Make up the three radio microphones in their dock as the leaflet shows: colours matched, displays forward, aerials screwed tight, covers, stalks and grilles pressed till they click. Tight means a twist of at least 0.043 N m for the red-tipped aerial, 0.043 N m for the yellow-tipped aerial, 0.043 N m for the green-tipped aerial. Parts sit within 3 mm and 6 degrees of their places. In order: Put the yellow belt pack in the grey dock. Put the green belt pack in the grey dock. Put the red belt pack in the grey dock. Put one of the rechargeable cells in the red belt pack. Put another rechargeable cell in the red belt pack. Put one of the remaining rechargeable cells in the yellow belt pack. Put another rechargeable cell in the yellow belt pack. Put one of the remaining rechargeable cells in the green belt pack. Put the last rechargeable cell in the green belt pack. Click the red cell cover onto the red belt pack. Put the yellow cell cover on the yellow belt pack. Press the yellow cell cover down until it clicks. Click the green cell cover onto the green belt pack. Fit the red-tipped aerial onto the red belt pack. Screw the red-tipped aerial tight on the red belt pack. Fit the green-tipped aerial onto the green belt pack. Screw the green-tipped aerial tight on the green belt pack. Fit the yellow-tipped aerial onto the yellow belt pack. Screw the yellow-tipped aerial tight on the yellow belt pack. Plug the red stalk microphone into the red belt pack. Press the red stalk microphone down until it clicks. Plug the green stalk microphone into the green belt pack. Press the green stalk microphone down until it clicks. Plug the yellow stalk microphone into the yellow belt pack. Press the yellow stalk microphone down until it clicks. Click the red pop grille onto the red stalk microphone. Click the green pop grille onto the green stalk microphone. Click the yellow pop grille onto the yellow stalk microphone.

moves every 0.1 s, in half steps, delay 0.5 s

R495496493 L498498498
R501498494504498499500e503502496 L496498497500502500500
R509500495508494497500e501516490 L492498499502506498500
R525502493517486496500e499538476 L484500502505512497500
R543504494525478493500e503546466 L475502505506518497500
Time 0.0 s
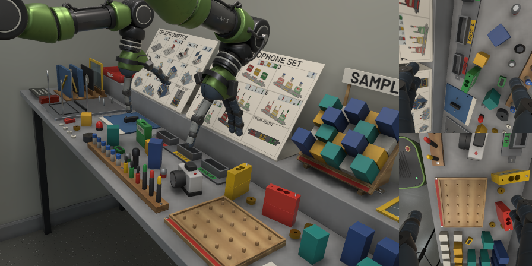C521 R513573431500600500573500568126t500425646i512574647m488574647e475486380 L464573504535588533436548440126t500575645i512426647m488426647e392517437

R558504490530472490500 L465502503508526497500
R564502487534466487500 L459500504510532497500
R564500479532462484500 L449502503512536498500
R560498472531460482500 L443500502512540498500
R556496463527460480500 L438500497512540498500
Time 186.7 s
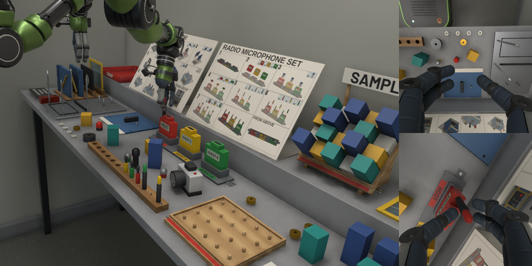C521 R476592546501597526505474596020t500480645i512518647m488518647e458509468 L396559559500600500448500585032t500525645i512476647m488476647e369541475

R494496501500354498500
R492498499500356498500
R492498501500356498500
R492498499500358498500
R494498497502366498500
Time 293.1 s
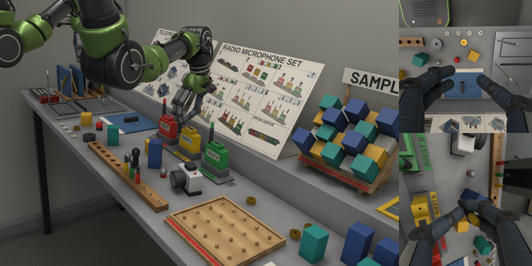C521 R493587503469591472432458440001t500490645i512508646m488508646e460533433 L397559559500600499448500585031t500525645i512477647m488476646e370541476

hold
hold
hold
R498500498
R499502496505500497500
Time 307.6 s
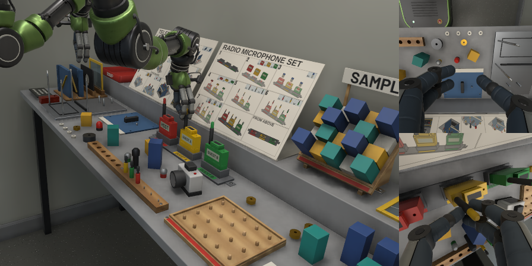C521 R493592519520592465544460420000t500490645i512513647m488502644e459528443 L397559559500600499448501585031t500525645i512477647m488476646e370541476

R501498496500490500500t500501500i500500501
R501498494500480500500t500499500i500502500m500502500
R499500494500466500500t500497499i500503499m500503500
R499500492500442500500t500496499i500503499m500505500
R499500490500420500500t500493500i500506500m500511502
R502498488500394500500t500493500i500503500m500511502
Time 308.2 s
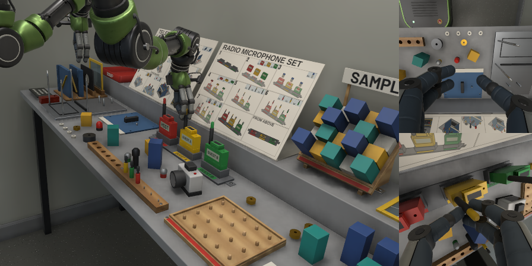C521 R493592519520592466545460420001t500490645i512514647m488502644e459528443 L397559559500600499448501585031t500525645i512477647m488476646e370541476

R502498488500374500500t500494501i500501500m500510502
R504498488500362500500t500498500
R505498491500356500500i500499500
R507500493500356502500t500501500m500502501
R509500493498356502500
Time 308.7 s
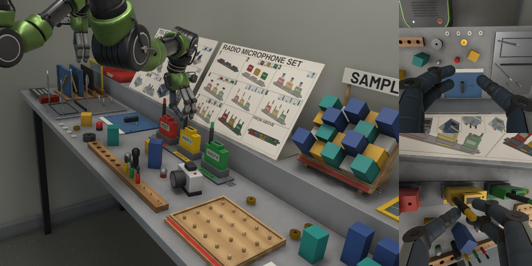C521 R493592518533592477575460447016t500482645i512519647m488511645e458530440 L397559559500600499448501585031t500525645i512477647m488476646e370541476

R509500495498356502500
R508498497498354500500
R506498499500354500500
R506498501498354500500
R506500503498354500500
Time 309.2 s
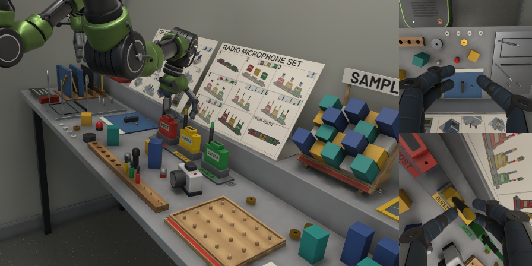C521 R495592517537591516585460535020t500481645i512518647m488518647e457533434 L397558559500600499448501585031t500525645i512477647m488476646e370541476

R505498505498354500500
R503500505498354500500
R501498506498354500500
R499498506500354498500
R499498506500356498500
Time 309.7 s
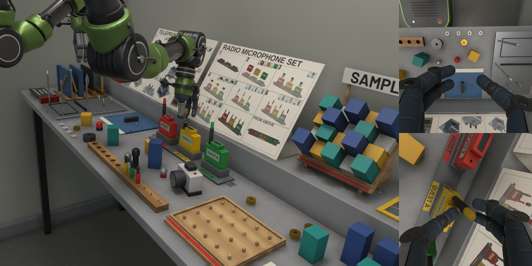C521 R496592518505591540513460591020t500481645i512518647m488518647e459533434 L397558559500600499448501585031t500525645i512477647m488476646e370541476

R497498506500356498500
R495498505500356498500
R494498503500354498500
R492500503500356498500
R492498501500366498500
